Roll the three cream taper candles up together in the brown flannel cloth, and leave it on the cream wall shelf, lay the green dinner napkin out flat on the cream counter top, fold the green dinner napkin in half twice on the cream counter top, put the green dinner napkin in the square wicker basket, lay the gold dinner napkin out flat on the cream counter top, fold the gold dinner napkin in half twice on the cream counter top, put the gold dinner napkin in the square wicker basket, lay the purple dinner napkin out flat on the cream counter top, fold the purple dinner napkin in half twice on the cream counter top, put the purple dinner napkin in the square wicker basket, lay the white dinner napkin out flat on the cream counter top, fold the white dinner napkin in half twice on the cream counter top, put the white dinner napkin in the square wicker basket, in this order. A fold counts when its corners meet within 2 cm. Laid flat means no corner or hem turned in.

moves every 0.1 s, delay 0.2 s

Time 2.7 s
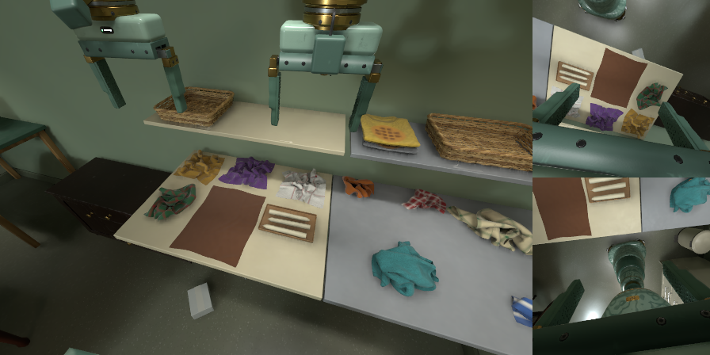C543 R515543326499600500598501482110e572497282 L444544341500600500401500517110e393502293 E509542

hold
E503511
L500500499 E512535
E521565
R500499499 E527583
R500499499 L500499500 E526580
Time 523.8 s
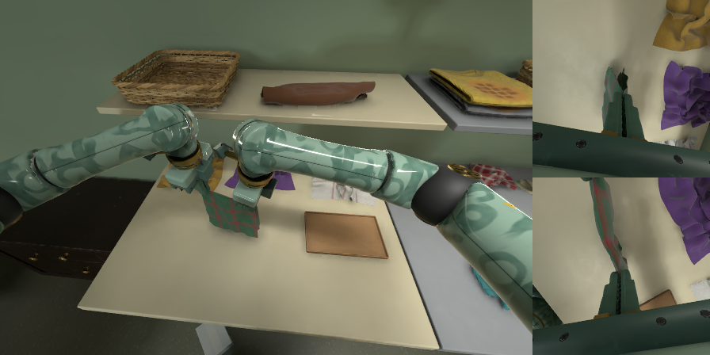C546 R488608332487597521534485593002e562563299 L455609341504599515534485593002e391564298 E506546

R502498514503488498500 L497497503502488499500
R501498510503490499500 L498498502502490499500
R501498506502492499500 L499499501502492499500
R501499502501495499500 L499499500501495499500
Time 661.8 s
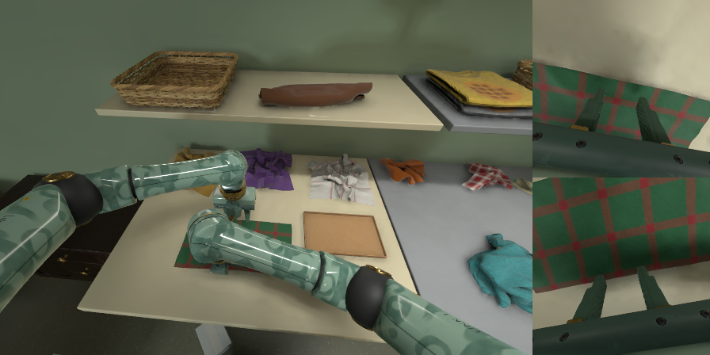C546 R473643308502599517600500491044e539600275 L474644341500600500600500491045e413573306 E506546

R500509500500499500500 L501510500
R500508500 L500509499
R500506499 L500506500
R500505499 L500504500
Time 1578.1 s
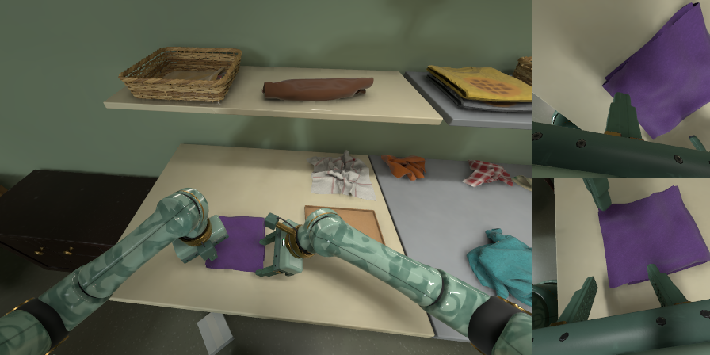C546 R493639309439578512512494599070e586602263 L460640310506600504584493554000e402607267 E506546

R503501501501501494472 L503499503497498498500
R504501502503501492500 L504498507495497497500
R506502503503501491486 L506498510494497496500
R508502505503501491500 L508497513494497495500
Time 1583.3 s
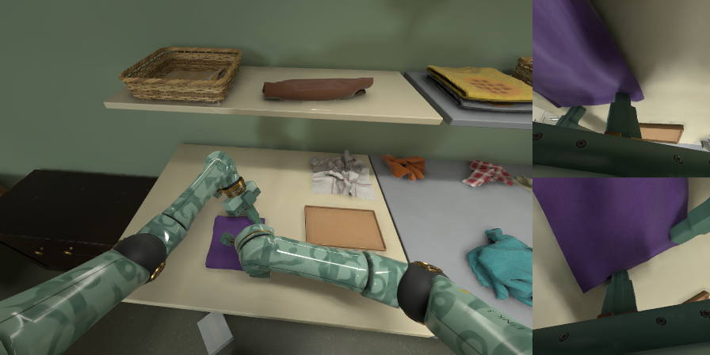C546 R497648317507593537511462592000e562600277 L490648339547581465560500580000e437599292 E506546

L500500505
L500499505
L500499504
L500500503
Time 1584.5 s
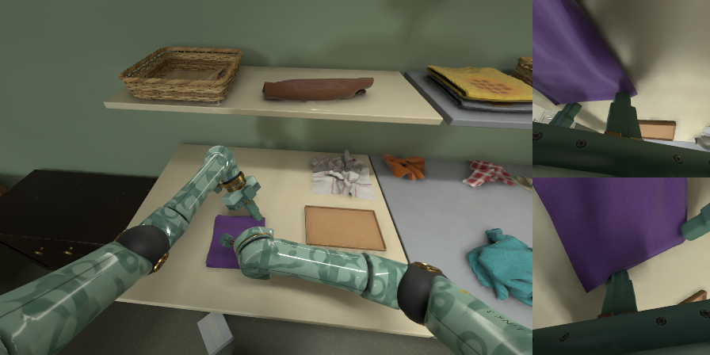C546 R497648317508591540510459591000e562600276 L490645342547581465560500580000e438596295 E506546

R500502499505501500500 L501497492499503498500
R501502499505501500500 L502499488499504498500
R501502499504500499500 L502500484498505498500
L502500483498506498500
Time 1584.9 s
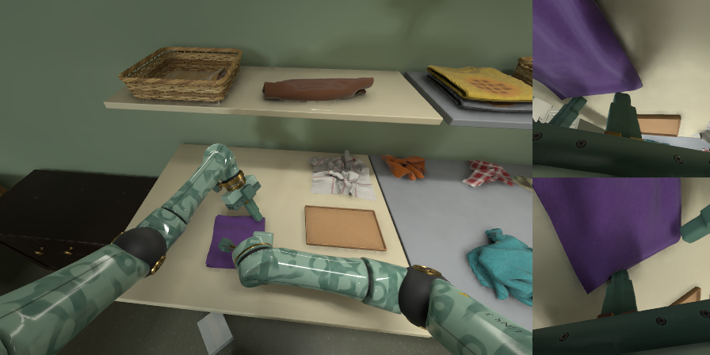C546 R497648316509588547511452587000e562601275 L490643340547580463562500579000e437597294 E506546

L502500484498506498500
L501499487498505498500
L501500491498504498500
L501502495
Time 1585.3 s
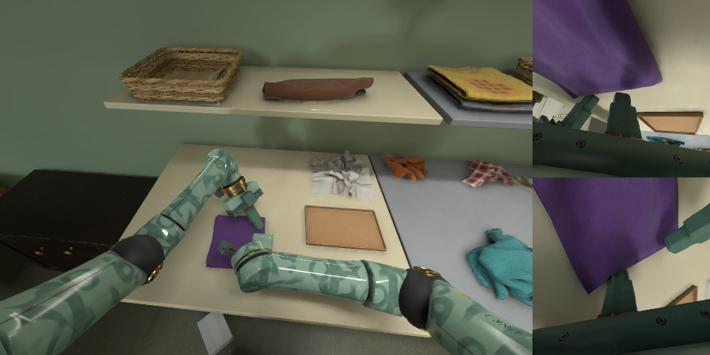C546 R497648316509586550510450586000e562602275 L491643333546578457568500573000e435600291 E506546

L501504497
L501506499
L500508499
L500508500
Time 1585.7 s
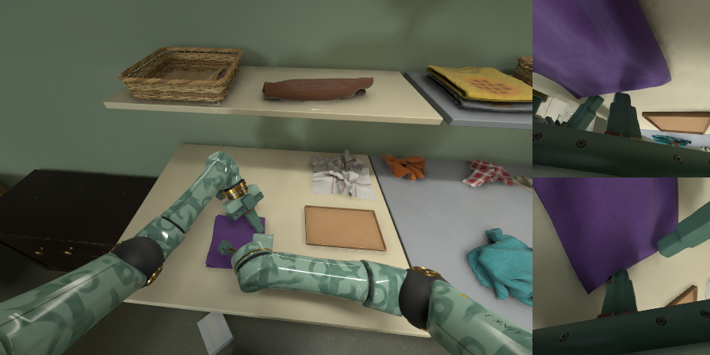C546 R497648316509586550510450586000e562602275 L492644331546576455570500571000e435600291 E506546

L500506500
L500503500
L500502500
hold
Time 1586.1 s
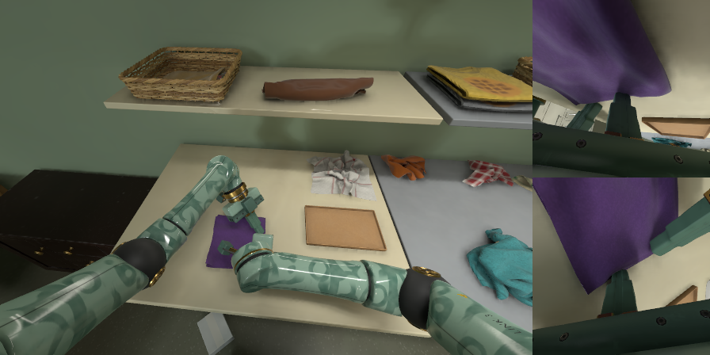C546 R497648316509586550510450586000e562602275 L492647331546576455570500571000e436601290 E506546

hold
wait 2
L500500501
L500500503
L500499504
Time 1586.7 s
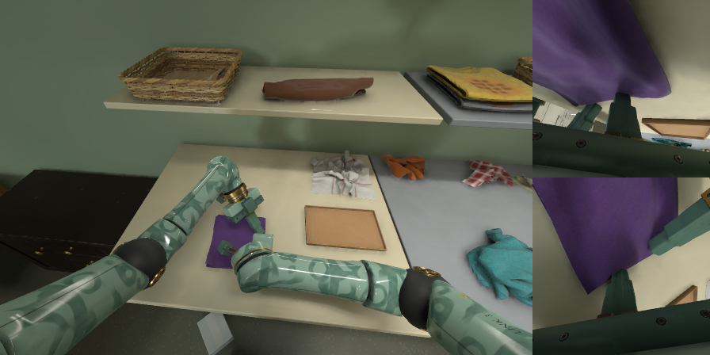C546 R497648316509586550510450586000e562602275 L492648331546576455570500571000e436601290 E506546

L500499504
L500500505
L500500506
L500499506
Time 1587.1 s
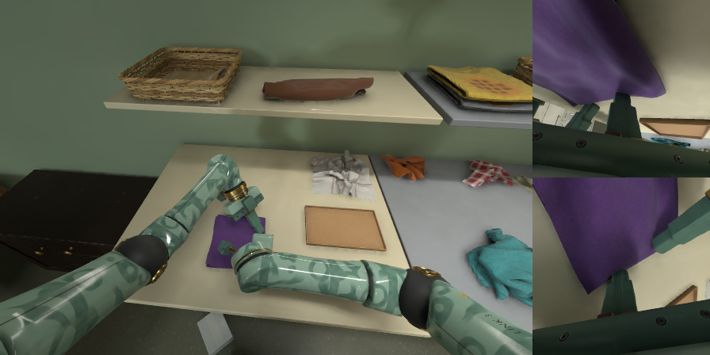C546 R497648316509586550510450586000e562602275 L492648332546576455570500571000e437599291 E506546

L500500505
L500500504
L500500503
L500500502
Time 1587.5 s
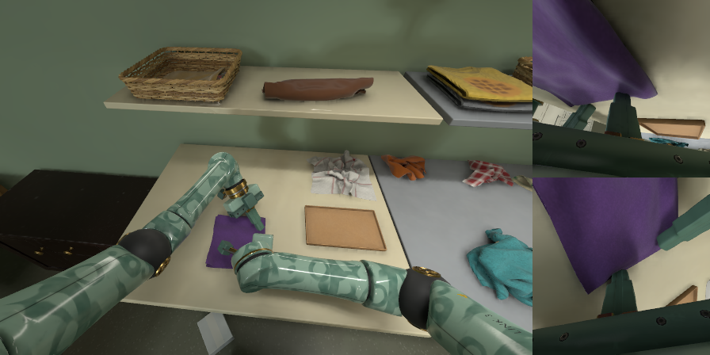C546 R497648316509586550510450586000e562602275 L492648335546576455570500571000e439597293 E506546

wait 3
L500500499
L500501499
L500501498
L500501498
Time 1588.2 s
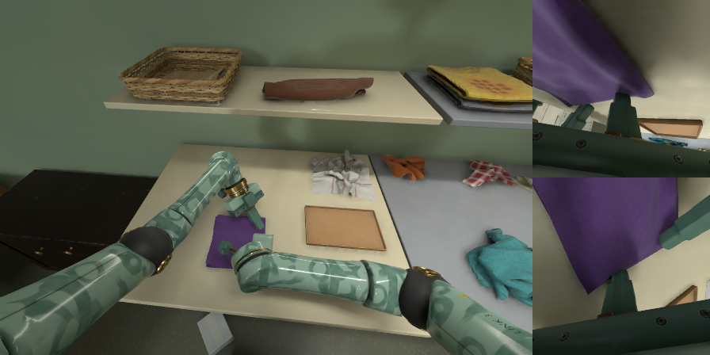C546 R497648316509586550510450586000e562602275 L492648336546576455570500571000e440597294 E506546

L500501499
hold
hold
L500501500
L500501501
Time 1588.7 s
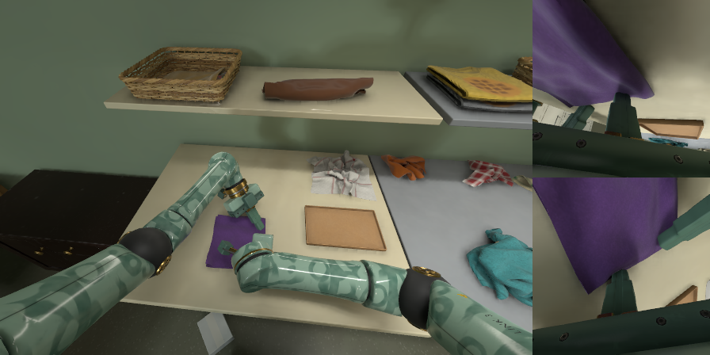C546 R497648316509586550510450586000e562602275 L492648335546576455570500571000e439597294 E506546

L500501502
L500501503
L500501504
L500501505
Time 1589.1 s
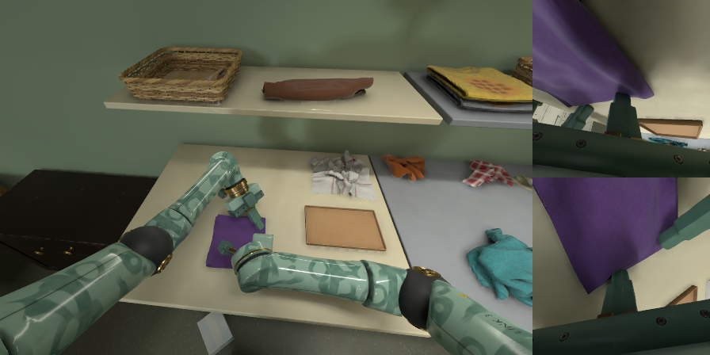C546 R497648316509586550510450586000e562602275 L492648336546576455570500571000e440596295 E506546

L500501505
L500501505
L499501505
L499501505
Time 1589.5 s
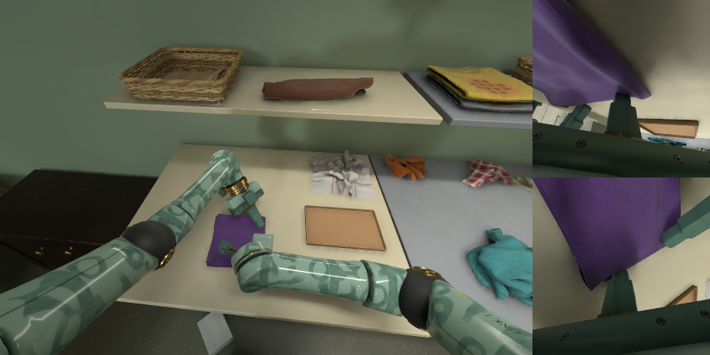C546 R497648317509586550510450586000e562602275 L492648338546576454570500571000e441594296 E506546

hold
L500501502
hold
hold
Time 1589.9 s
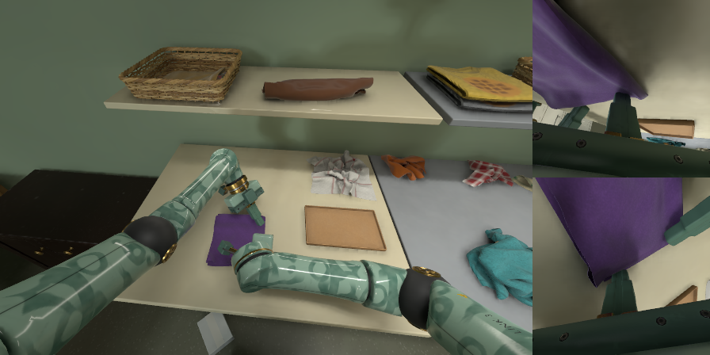C546 R497648316509586550510450586000e562602275 L492648339546576455570500571000e442593298 E506546

hold
L500501502
hold
L500501503
L500501503
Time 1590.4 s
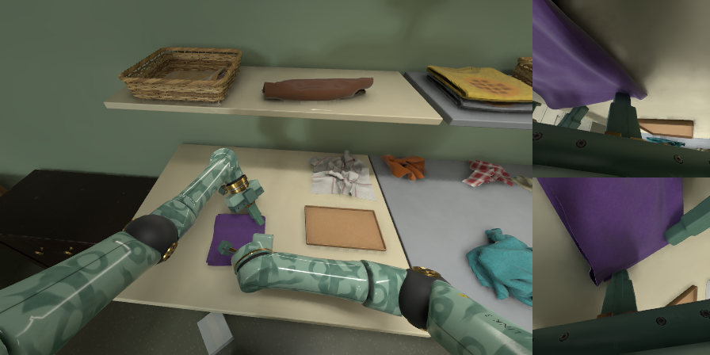C546 R497648317509586550510450586000e562602275 L492648340546576455570500571000e443592298 E506546

L500501503
L500501503
hold
hold
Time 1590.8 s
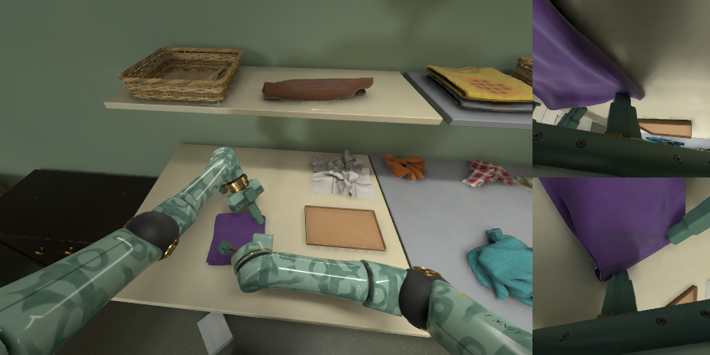C546 R497648317509586550510450586000e562602275 L492648341546576454570500571000e443591299 E506546

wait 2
R501499499499500500500
R501496500498500500500
R500491501497500500500
R500487501496500500500
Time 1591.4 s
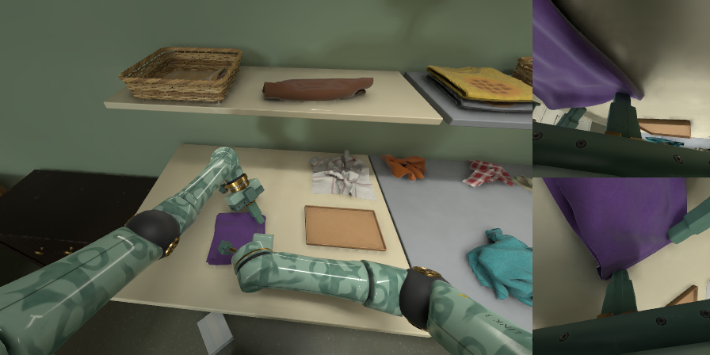C546 R497648316509587549510450586000e562602275 L492648341546576455570500571000e444590299 E506546

R500488501496500500500
R499491501496500500500
R497496501496500500500
R494499502496500501500
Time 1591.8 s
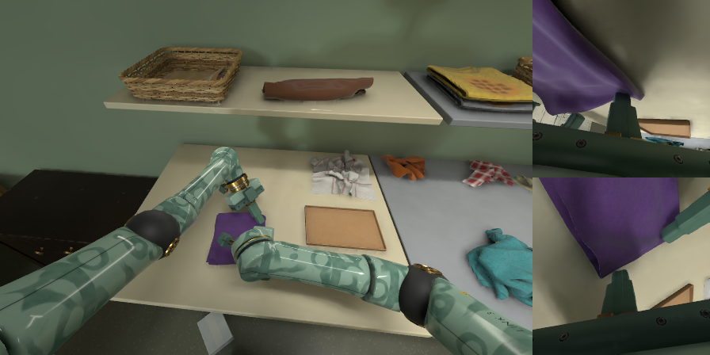C546 R497643317509589544510455589000e562601276 L492648341546576455570500571000e444590299 E506546

R491500502495500501500
R490501502495500500500
R490501502496500500500
R493501501496500501500
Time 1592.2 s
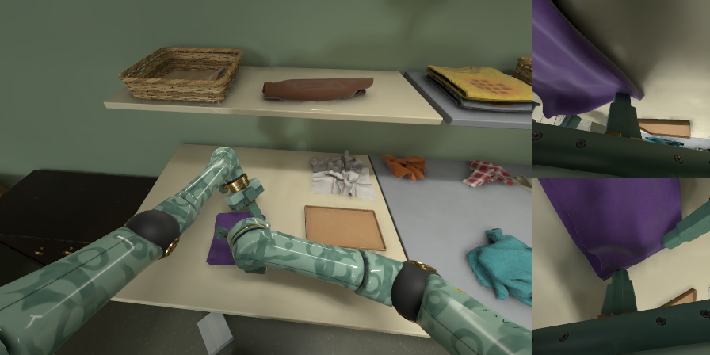C546 R494643318508592538511462592000e559600277 L492648341546576455570500571000e444590299 E506546

R496502500
R499504500
R500507500
R500508500
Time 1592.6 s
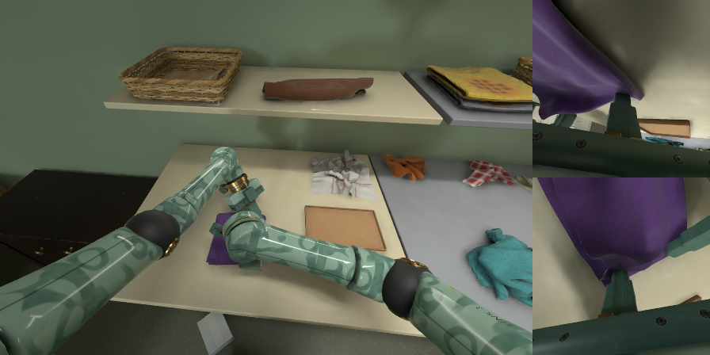C546 R491644318507594534511466593000e555599278 L492648341546576455570500571000e444590299 E506546

R500508500
R500508500
R501507500
R500505500
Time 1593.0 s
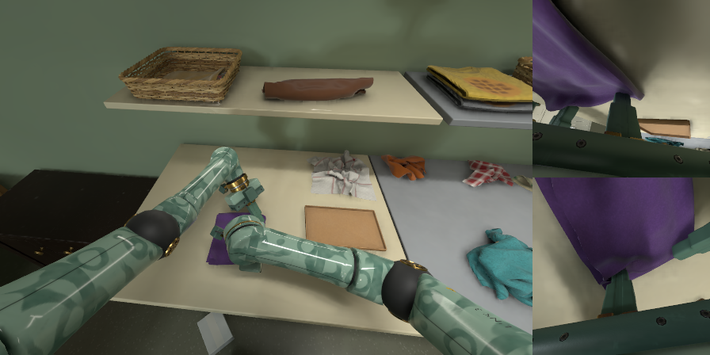C546 R491647318507594534511466593000e555600277 L492648341546576455570500571000e444590299 E506546

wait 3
R501501499
R501500499
R501499500
R501498500e501497503
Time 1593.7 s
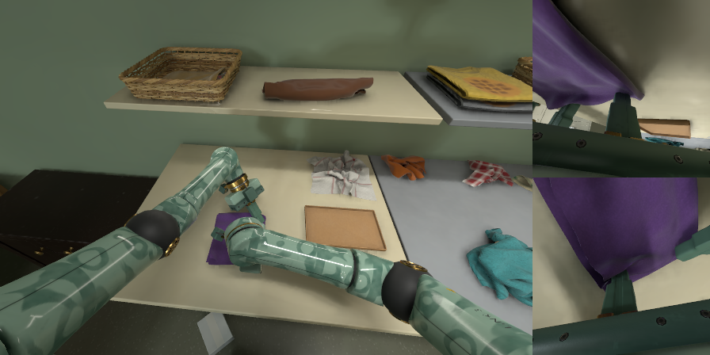C546 R491648318507594534511465593000e556600277 L492648341546576455570500571000e444590299 E506546

R502498500
R503499500
R505499499
R506499499
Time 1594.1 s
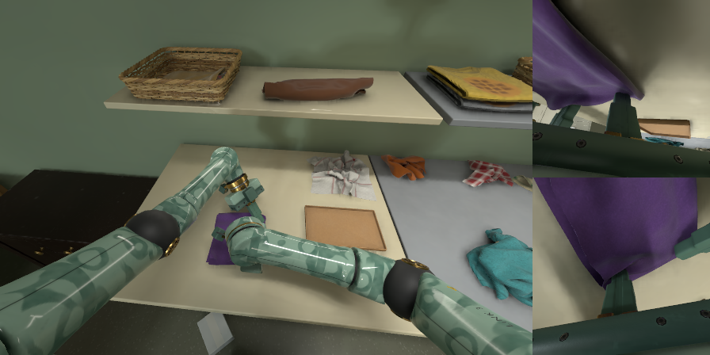C546 R492648318507594534511466593000e556599278 L492648341546576455570500571000e444590299 E506546

R507500499
R507500499
R506500500
R505499500
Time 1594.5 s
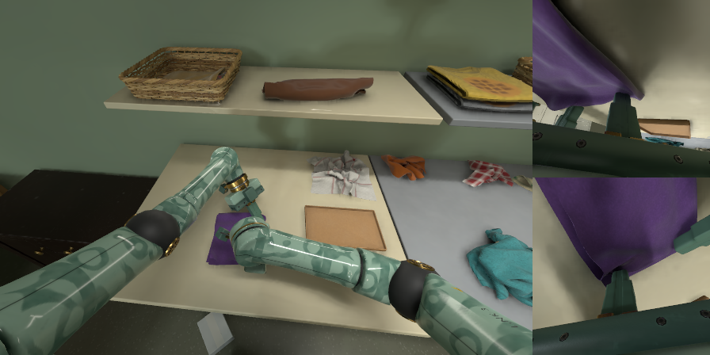C546 R494648318507594534511466593000e559600277 L492648341546576455570500571000e444590299 E506546

R503496500
R502492499
R502489500
R502487500
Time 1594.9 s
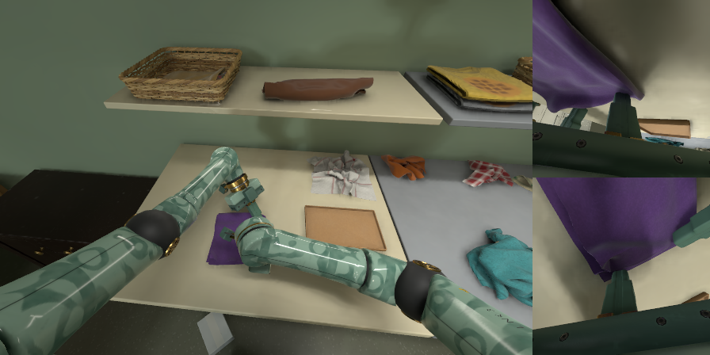C546 R496647317507594534511466593000e561600277 L492648341546576455570500571000e444590299 E506546

R501488500
R501491500
R500495500
hold
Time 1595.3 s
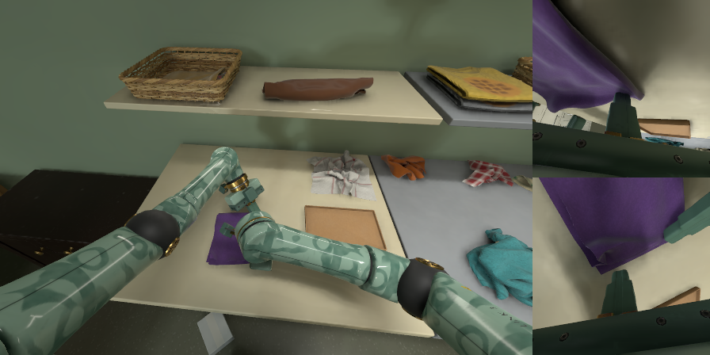C546 R497642317507594534511466593000e562599278 L492648341546576455570500571000e444590299 E506546

hold
hold
R497497498
R493495496500499501500
R489493494500499502500
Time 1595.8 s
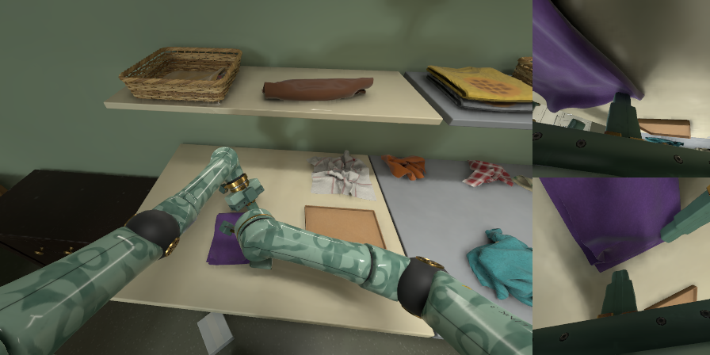C546 R497641317507594534511466593000e562599278 L492648341546576455570500571000e444590299 E506546

R487494494500499502500
R484496496
R480499498499500501500
R477500499
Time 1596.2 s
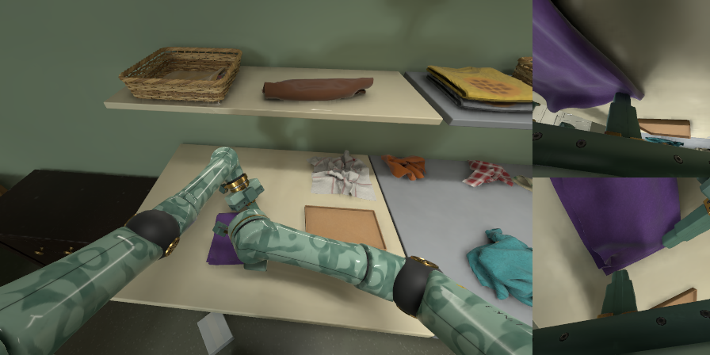C546 R493638315505594534511466593000e559599278 L492648341546576455570500571000e444590299 E506546

R474500499499500500500
R474499500499500500500
R476499500499500501500
R482500500499500501500
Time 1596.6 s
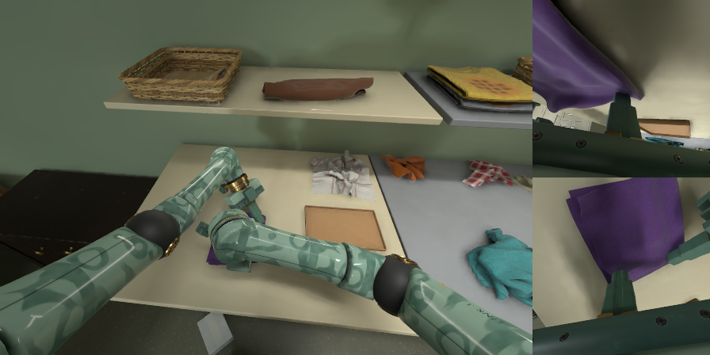C546 R483638315504594532511467594000e549598279 L492648341546576455570500571000e444590299 E506546

R488500500e490494503
Re500484514
R498500499e506472525
Re506464528
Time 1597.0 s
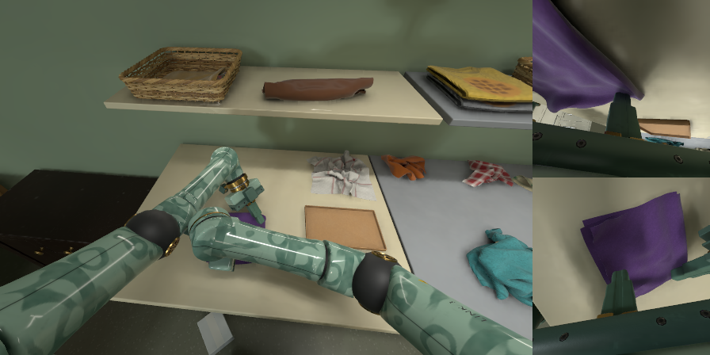C546 R475638315504595531511469594000e542595280 L492648341546576455570500571000e444590299 E506546

R501500499e503460527
Re500459523
R501500499499499500500e496458520
R501500500e492456516
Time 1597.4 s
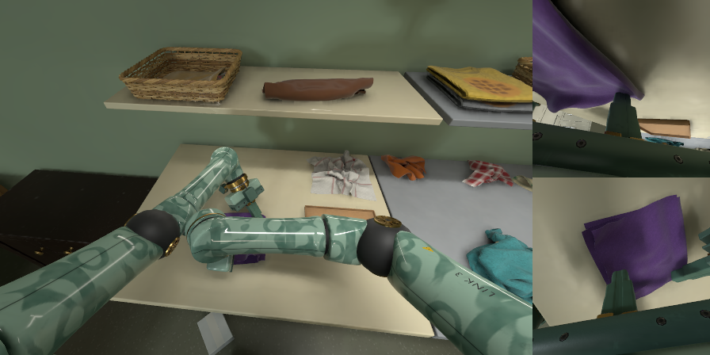C546 R474638315504595532511468594000e544581291 L492648341546576455570500571000e444590299 E506546

R501500500499500500500e489457512
R501500500e485458508
R501500499e482457505
R500501500e483468501
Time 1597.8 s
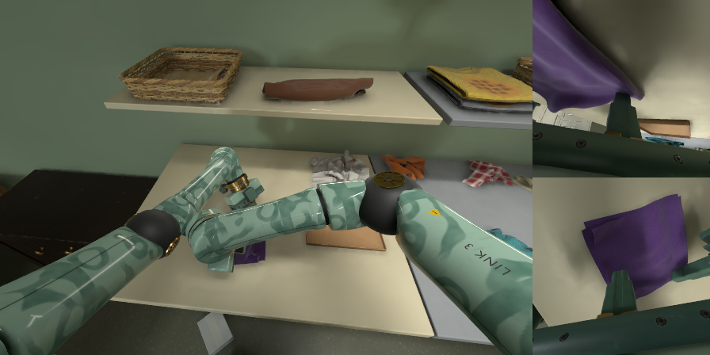C546 R474638315503595532511468594000e541563298 L492648341546576455570500571000e444590299 E506546

R499505500e491492499
R497510499499500500500e498513498
R498516498e502524497
R499516500e503525496
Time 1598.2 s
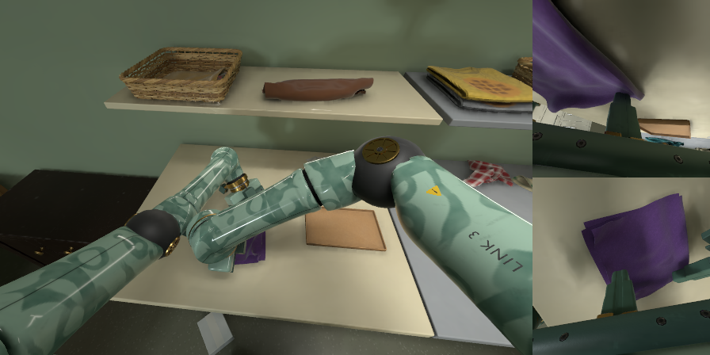C546 R474639315503595532511468594000e535551299 L492648341546576455570500571000e444590299 E506546

R499514500e503521496
R500509500e503516497
R502504499e505510499
R505501499e507508500
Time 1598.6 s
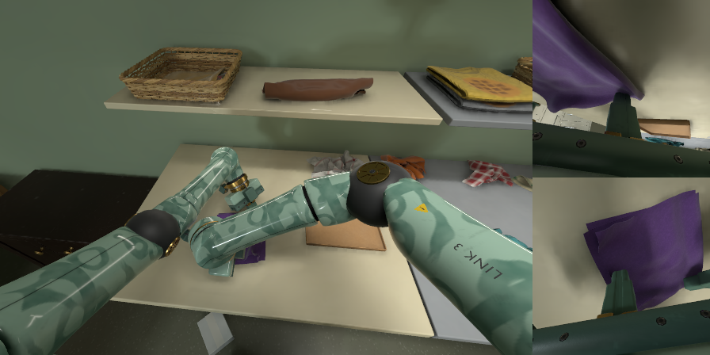C546 R474646315503595531511469594000e535561297 L492648341546576455570500571000e444590299 E506546

R507500500e510507501
R509500500e511505501
R511500500
R512500500
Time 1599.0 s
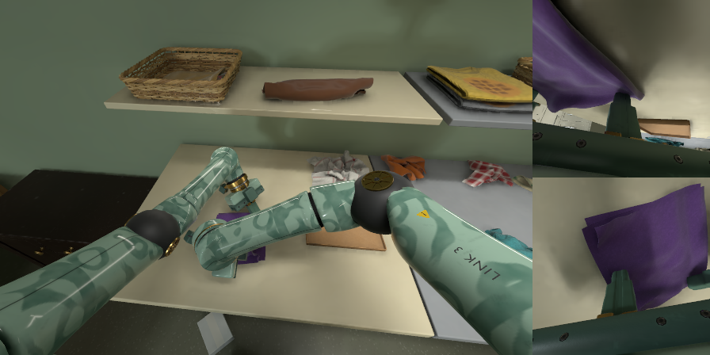C546 R475647315503595531511469594000e539565297 L492648341546576455570500571000e444590299 E506546

R511500500
R511500500
R511500500
R511500500
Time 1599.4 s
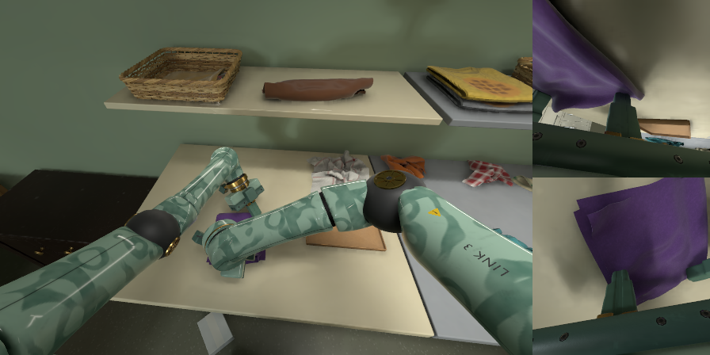C546 R480647315503595531511469594000e543565298 L492648341546576455570500571000e444590299 E506546

R509500500
R506500500
hold
hold
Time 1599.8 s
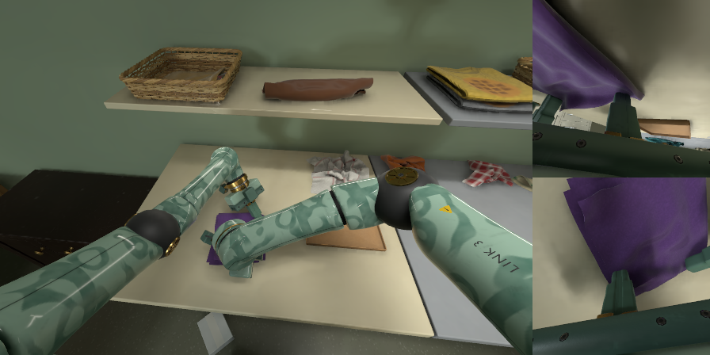C546 R485647315503595531511469594000e548564299 L492648341546576455570500571000e444590299 E506546

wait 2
R500497499501500500500
R499495498503500500500
R498493496504500499500
R498491494505500499500
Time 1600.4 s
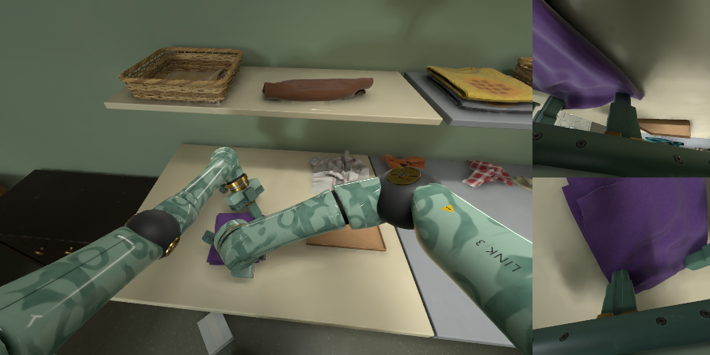C546 R485647315503595531511468594000e548564299 L492648341546576455570500571000e444590299 E506546

R498490494505500500500
R498491495505500500510
R499493496506500499500
R500494497507500499508
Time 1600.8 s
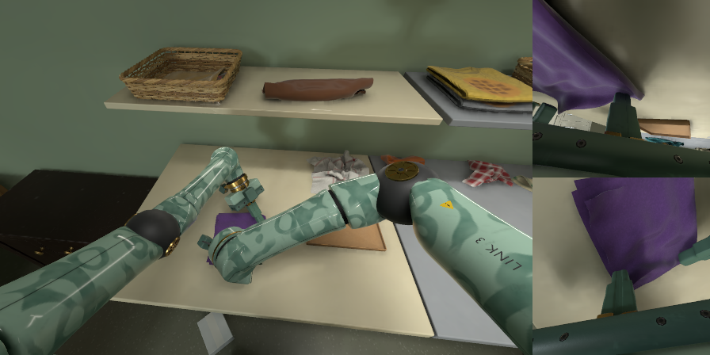C546 R484643313504592538511462592000e547561299 L492648341546576455570500571000e444590299 E506546

R501495497507500499500
R502495498507500499509
R502495498507500499500
R503496498507500499509e498504499
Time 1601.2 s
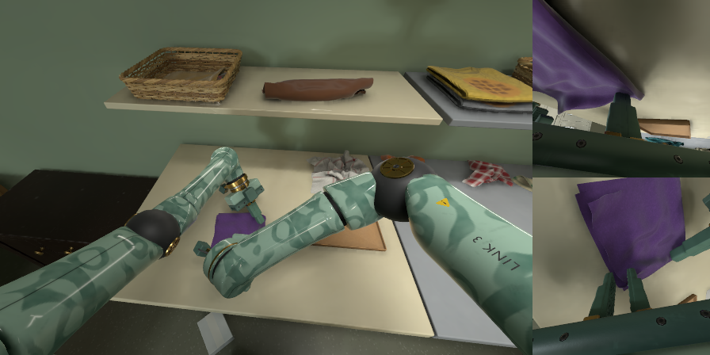C546 R484641311505588547510453588018e544560299 L492648341546576455570500571000e444590299 E506546

R503496499507500500500e501507499
R502497499507500500509e501509498
R502498499506500499500e501509498
R501498500505500499500
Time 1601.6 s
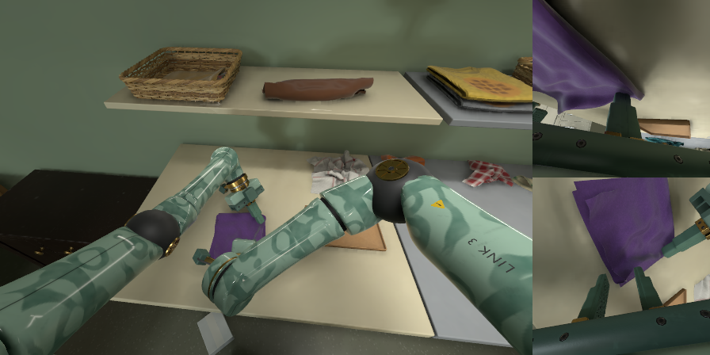C546 R485639311506583556510444582036e543560299 L492648341546576455570500571000e444590299 E506546

Re500505499
hold
hold
hold
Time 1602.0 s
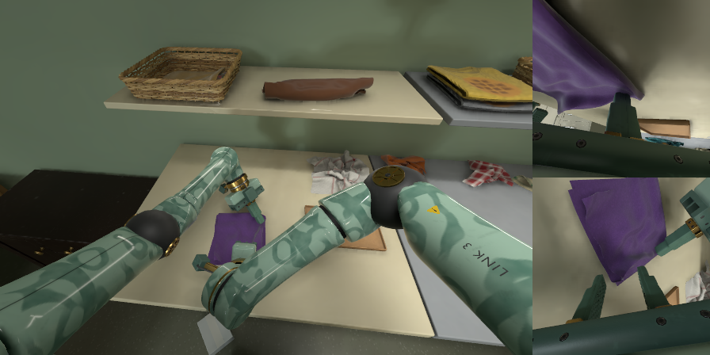C546 R486638310507579561509438578045e543563298 L492648341546576455570500571000e444590299 E506546

R501501501501500500500e502505499
R502502502502500500500e504509498
R503503503502501500500e505511497
R503505504502500500500e506512497
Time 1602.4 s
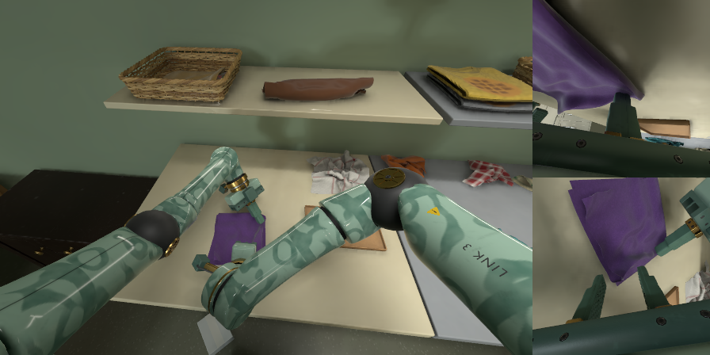C546 R486638310507578562509438578045e544564298 L492648341546576455570500571000e444590299 E506546

R504506506503500500500e504509497
R504506506503500500500e502506498
R503505506503500500500
R502504505
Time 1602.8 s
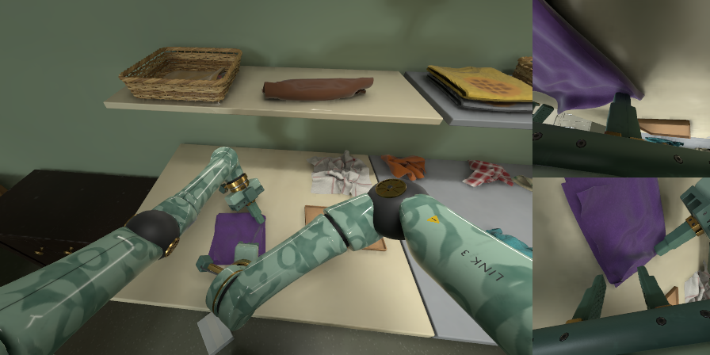C546 R488640312507576564509435576045e546569297 L492648341546576455570500571000e444590299 E506546

R501502505501500500500
R501501505
R501501505
R501501506
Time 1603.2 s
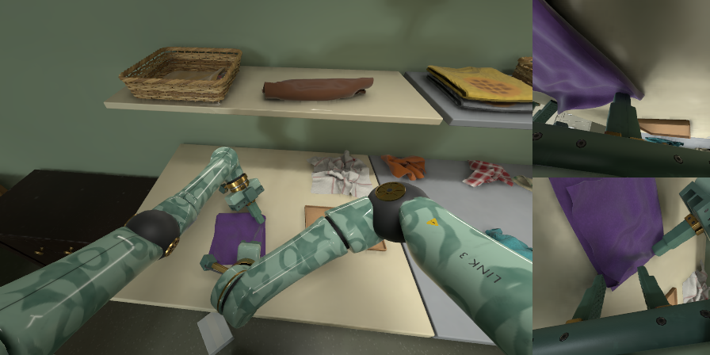C546 R489642315508574567509433574045e546570297 L492648341546576455570500571000e444590299 E506546

R500501505
R500500504
R500500503
R500500502
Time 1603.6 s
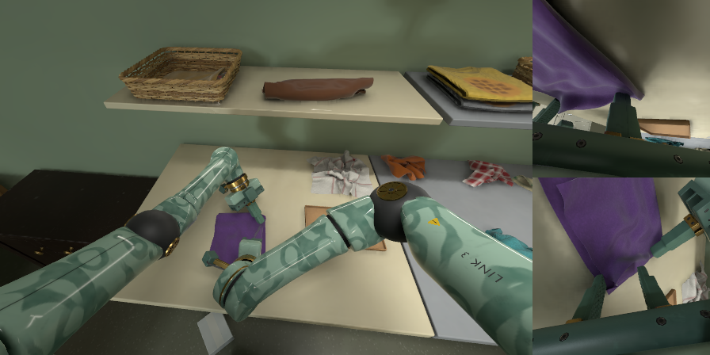C546 R489643317508574567509433574045e547570297 L492648341546576455570500571000e444590299 E506546

R500500501
hold
hold
R501500500
